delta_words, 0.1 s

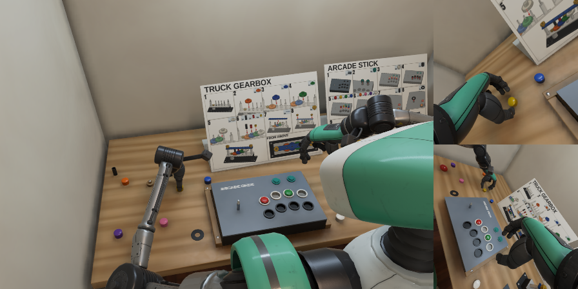R 253 584 635, 0 100 1, -74 -1 67, 45, tips 15 17 124, 24 76 126, 6 77 125, -10 40 66, -21 39 60. L -140 749 738, 0 100 0, 17 0 -99, 40, tips 15 -20 124, 24 -74 125, 6 -75 125, -10 -40 66, -21 -39 60. Base. Camera 789, -1 63 78, 100 2 0

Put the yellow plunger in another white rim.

R right 0 open 1t500500500i500500500r500500500l500500500 L left 1 down 10 near 2 tipaway 0t500500500m500499500r500500500l500500500
